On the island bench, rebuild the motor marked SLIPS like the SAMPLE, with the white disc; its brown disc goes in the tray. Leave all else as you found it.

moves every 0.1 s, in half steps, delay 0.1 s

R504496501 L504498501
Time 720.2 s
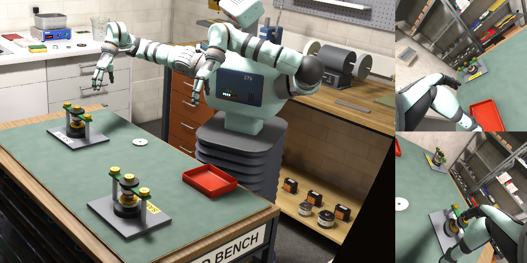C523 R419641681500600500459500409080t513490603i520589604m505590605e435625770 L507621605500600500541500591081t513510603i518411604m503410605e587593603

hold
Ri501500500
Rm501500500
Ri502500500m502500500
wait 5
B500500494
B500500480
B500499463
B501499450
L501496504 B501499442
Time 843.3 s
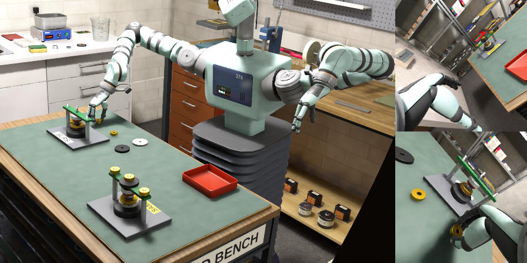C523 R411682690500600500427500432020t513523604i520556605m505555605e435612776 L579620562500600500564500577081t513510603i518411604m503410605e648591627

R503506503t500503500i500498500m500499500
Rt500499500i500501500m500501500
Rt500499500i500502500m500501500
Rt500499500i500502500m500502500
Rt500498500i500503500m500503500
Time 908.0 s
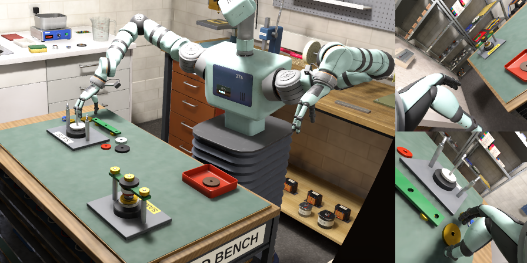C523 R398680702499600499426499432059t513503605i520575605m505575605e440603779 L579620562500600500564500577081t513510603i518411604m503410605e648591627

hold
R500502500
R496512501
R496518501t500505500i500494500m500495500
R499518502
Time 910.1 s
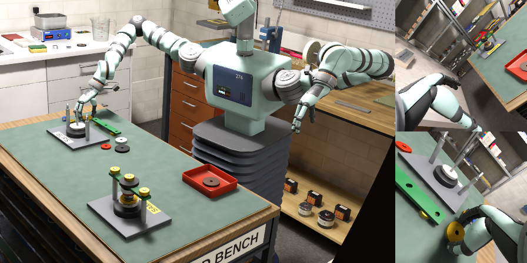C523 R397682701499600499426499432040t512512604i521565605m505565605e439604778 L579621562500600500564500577081t513510603i518411604m503410605e648591627

R502396499t501510499i499496499m500496499
R502392492t501511499i499495500
R502400471t501512499i499494500m500494499
R502414444
R502440419i499494499
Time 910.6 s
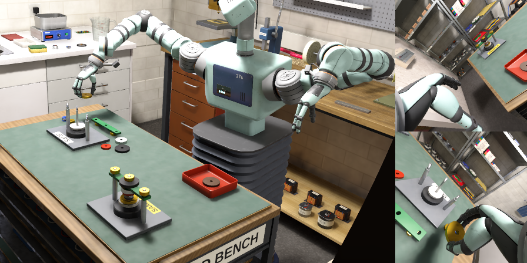C523 R397656698499600499426499432040t513512604i520565605m505565605e443600782 L579620562500600500564500577081t513510603i518411604m503410605e648591627

R502464402e447512426
R502482396e449510413
R504492397e456508405
R505500407e465512414
R503502421
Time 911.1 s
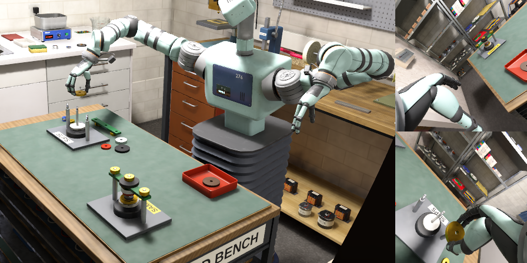C523 R397648672499600500426499432040t513512605i520565605m505565605e431603761 L579621562500600500564500577081t513510603i518411604m503410605e648591627

R502516451
R501526475
R500520492
hold
hold
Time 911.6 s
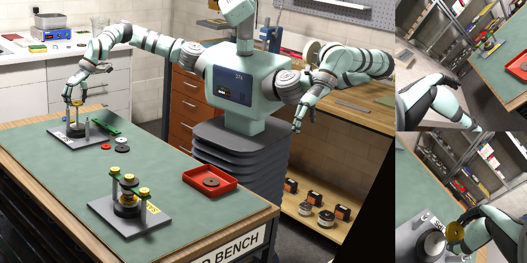C523 R398652659499600499426499432040t513512605i520565605m505565605e426606749 L579620562500600500564500577081t513510603i518411604m503410605e648591627

hold
R503498503
R503502505
R501504504
R501502504
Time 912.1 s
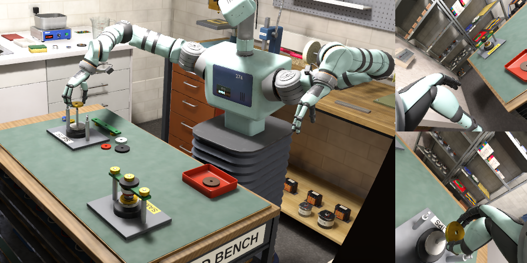C523 R398653659499600499426499432040t513512605i520565605m505565605e426606750 L579620562500600500564500577081t513510603i518411604m503410605e648591627

R501502502
R502502501
R502502501
R501502502
hold
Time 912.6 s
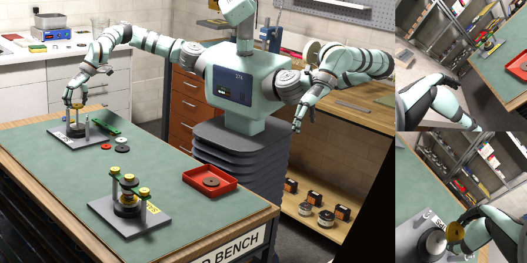C523 R398655659499600499426499432040t513512605i520565605m505565605e426606750 L579620562500600500564500577081t513510603i518411604m503410605e648591627

hold
hold
R501512502
R501532502
R501546502
R501552502
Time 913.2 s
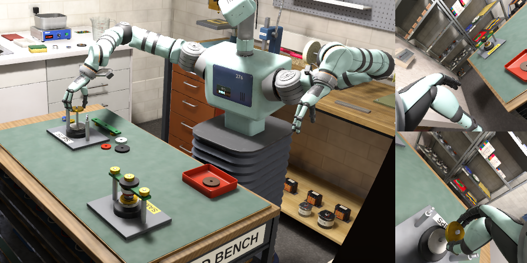C523 R398659660499600499426499432040t513512605i520565605m505565605e426608750 L579620562500600500564500577081t513510603i518411604m503410605e648591627

R501550502
R501542502
R501530502
R501518502t500509499i500496500m500496499
Rt500503500i500499500m500499500
